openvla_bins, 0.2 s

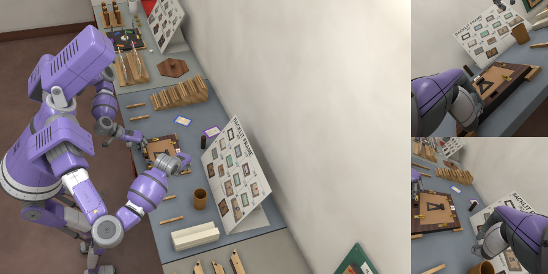R -104 140 1509, 0 62 79, 45 -70 55, 5, tips 15 32 125, 16 61 125, 6 43 74, -10 40 66. L -301 64 1765, 27 64 72, -96 23 16, 0, tips 21 -44 80, 17 -48 124, 6 -43 75, -10 -40 66. Base. Camera 1388, 4 -68 -73

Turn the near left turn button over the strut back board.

128 128 128 128 128 128 12 128 128 128 128 128 128 128 128 128 128 128 128 133 127 130 128 128 128 0 128 128 128 128 128 128 128 128 128 128 128 128 128 128 128
